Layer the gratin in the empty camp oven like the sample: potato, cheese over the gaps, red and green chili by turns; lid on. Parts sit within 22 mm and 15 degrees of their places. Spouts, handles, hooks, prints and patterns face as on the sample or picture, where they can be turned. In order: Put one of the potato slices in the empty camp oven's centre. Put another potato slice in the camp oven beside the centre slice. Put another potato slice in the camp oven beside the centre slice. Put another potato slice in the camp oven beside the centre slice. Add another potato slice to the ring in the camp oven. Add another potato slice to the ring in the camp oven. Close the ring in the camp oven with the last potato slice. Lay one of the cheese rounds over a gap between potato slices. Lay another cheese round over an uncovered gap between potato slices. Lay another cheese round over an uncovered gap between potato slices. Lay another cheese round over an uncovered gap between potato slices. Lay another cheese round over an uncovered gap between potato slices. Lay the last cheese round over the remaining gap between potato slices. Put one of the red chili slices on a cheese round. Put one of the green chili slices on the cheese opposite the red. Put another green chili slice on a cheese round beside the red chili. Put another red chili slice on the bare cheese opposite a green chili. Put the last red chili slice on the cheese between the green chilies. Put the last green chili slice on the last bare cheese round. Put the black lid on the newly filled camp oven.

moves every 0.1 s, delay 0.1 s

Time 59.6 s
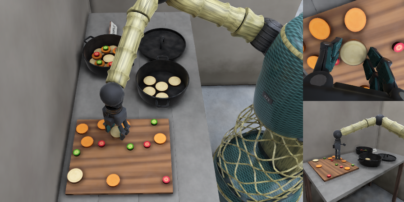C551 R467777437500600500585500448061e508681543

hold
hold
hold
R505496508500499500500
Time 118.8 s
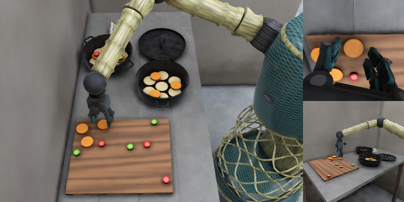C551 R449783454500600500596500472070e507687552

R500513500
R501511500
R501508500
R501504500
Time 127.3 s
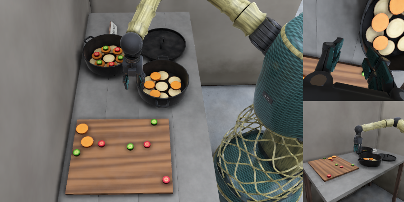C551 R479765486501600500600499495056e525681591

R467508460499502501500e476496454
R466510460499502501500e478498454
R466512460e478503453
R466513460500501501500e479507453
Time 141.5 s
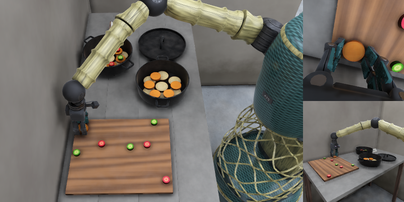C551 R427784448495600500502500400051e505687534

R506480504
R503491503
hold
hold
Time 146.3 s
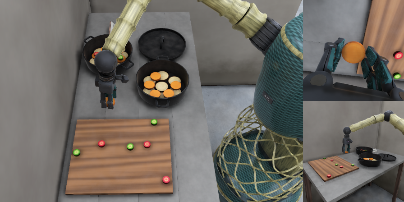C551 R463768476495600500482499402051e523667573

R543491532501508499500e525493541
R543492532501507499500e525496540
R543495532501507499500e526499540
R543497533500508499500e527503542
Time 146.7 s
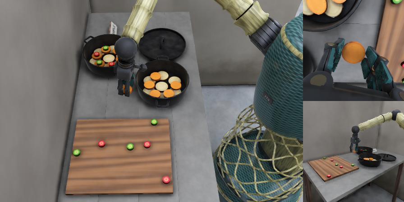C551 R479765489495600501473499404051e534665591

R543499533500508499500e527507541
R544499533501507499500e528511541
R543499532501507499500e528515541
R541499530501507499500e528519540
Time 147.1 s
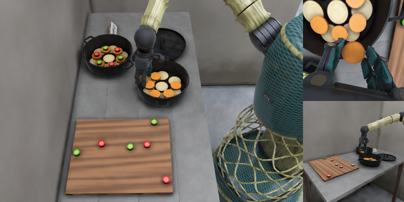C551 R497764503495600501462499407051e546670610

R538500528501507499500e525529540
R535501526501506499500e520548541
R530501523501505499500e515560538
R526502521501505499500e513564533
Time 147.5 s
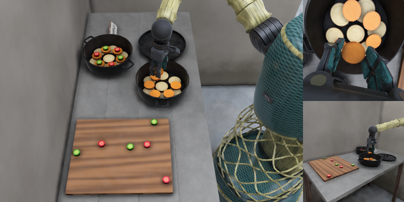C551 R513764515495600501454499411051e556690628

R522504517501504499500e511555524
R518505513501503499500e509544516
R512507508501502499500e506529510
R507508505500502499500e504519505
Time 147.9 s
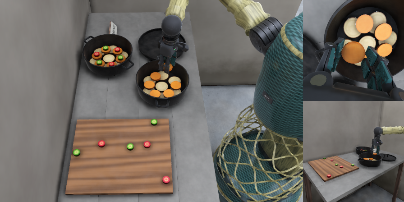C551 R522766522496600502449499414051e560710637

R503505502
hold
hold
R500507500
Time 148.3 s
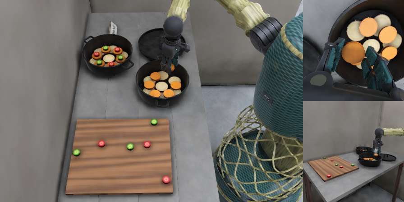C551 R523768523496600502448500415051e560713637

R500517501
R500526501
R501530500
R501526499501500501500
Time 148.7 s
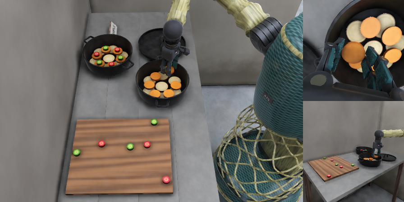C551 R523778524497600502448500415051e560715637

R501519500
R500513499
R500509500
R500505500
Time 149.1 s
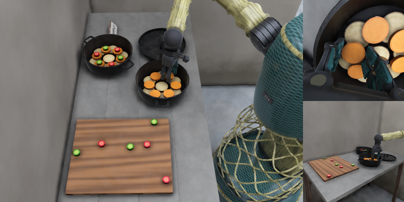C551 R523785524496600503448500415051e559715637

hold
hold
hold
R500499499500500500505
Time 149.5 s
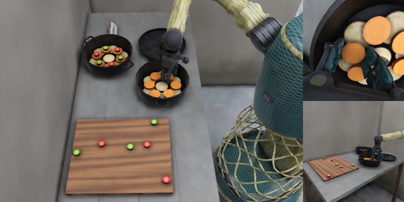C551 R523786524496600503448500415051e559715637

hold
hold
R501500500
R501494500
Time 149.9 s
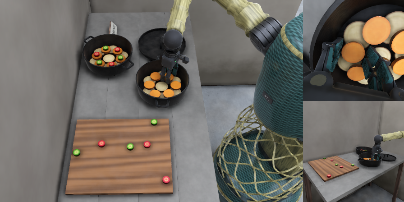C551 R523786524496600503448500415056e559715637

R500484500
R499471498
R499460495
R496459485500499500500e489473489
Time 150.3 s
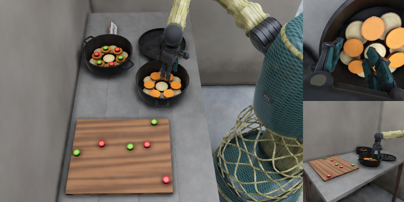C551 R522771522495600502448500414056e560712637

R492470472500498499500
R489482461500498499500
R486491454500497499500
R486497450499497499500e465450450
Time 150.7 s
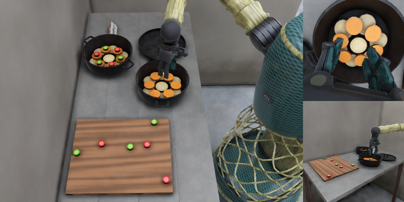C551 R518765508497600503451501413056e548689622

R485500449499497500500e466460449
R484500449499497500500e468468448
R485500448499497500500e470473447
R485501448499496500500e472478447
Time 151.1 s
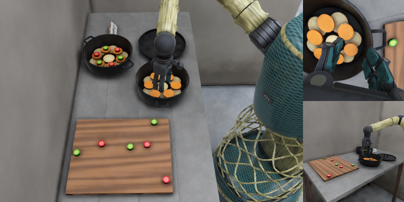C551 R511764483497600502455501411056e534673598

R485501449498496499500e475483449
R485501448498497499500e477487449
R485502449499497500500e478493449
R485504450499497500500
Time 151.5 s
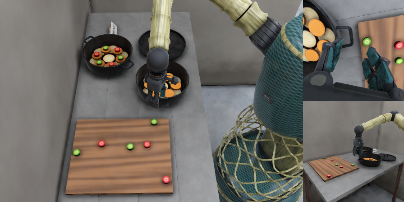C551 R506765464499600502459501409056e524667575

R486510452499497500500
R487516455499497500500e482504454
R488519460499497500500e483509459
R489520466499497500500e485511465
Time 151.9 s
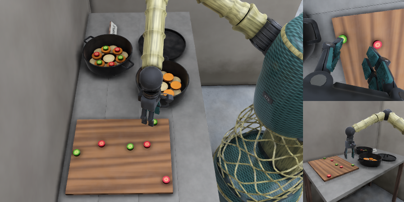C551 R500770444499600501463501407056e516668554

R491519471
R493517475499499500500
R495515479499499500500
R495512483499499500500
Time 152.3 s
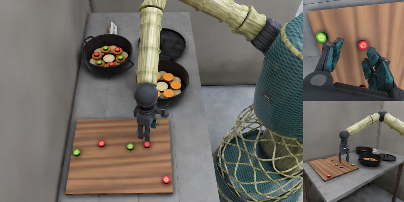C551 R497778432500600501466501406056e512671542

R497509488
R497506491
Re498504497
R500501499
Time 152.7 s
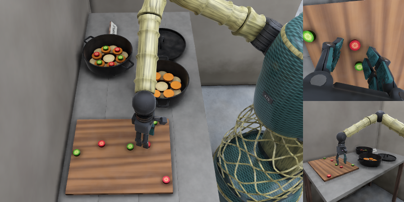C551 R496780429500600500466500406056e511673538

hold
hold
R501506500500499500491
R501513500
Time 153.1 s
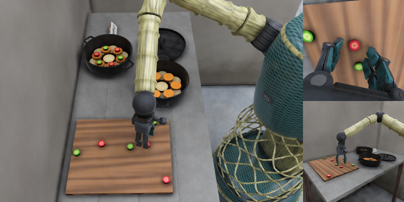C551 R496781429500600500466500406054e510674538

R500516500
R500514500e496508498
R501510500e497507499
R501508500e498505498
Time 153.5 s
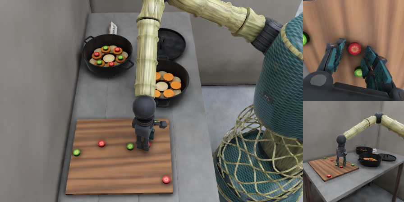C551 R496788429500600500467500406047e509677536

R500505500
hold
hold
hold
R501499499500500500481
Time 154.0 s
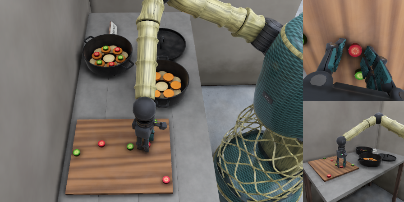C551 R496789429500600500467500406047e509677536

hold
hold
R500500500
R500494500
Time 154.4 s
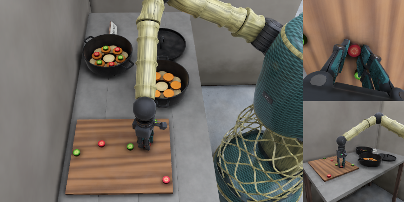C551 R496788429500600500467500406029e509677536

R500483501
R501475503e506488509
R502474507e506490513
R502480507e505493511
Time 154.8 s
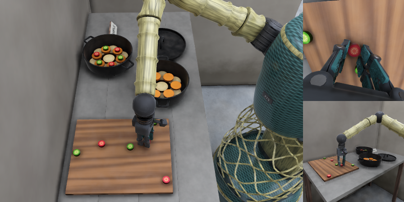C551 R496781430500600500467500406028e511673540

hold
R500498500
hold
hold
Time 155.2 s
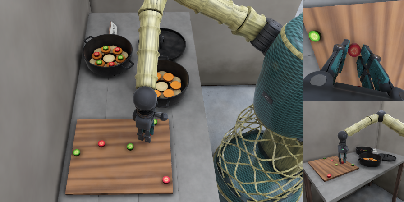C551 R497777431500600500467500406028e512672541

hold
R504495509
R508488519500499500500
R514481532500498500500e510491535
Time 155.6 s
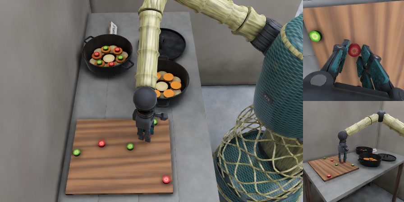C551 R498775436500600500467500406028e513670546

R518478540500497500500e514492546
R520478545500497500500e518493551
R521481547500497500500e520496552
R522487549501497500500e520501553
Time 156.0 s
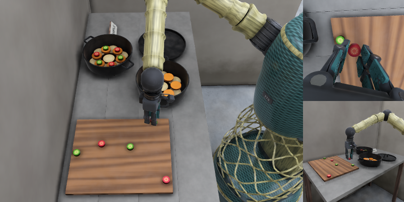C551 R505767452499600499471499404028e520668568

R522494550501498499500e520507553
R522498550501498499500e521512554
R522499551501497499500e523516555
R522500551501497499500e525521555
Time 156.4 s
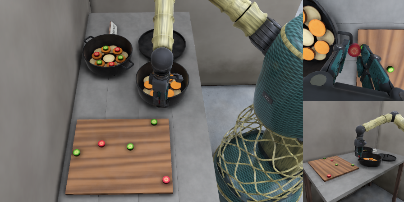C551 R515764477499600499475499403028e530673592

R522500549501497500500
R520500545501497500500
R518500542501498499500
R516501536501498499500
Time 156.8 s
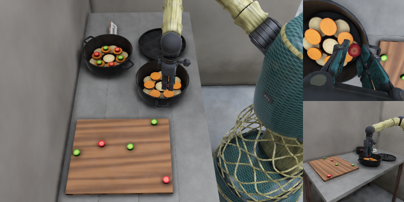C551 R523764495499600499479499402028e542684614

R514502532501498500500
R512503526501498500500e519528527
R510505521e514527520
R506508514e509520513
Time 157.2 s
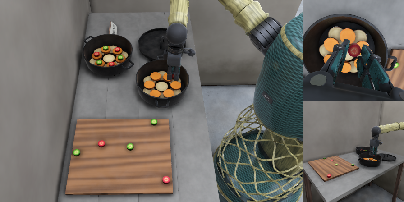C551 R529766509499600499481499402028e550697627

R503508508e504512505
R502505503
hold
hold
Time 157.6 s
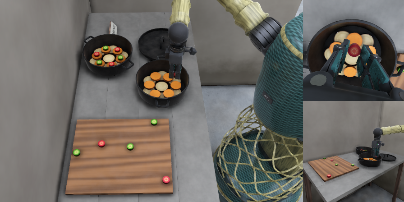C551 R529768511500600500481500402028e552700629

hold
R500507500
R500515500
R501522499
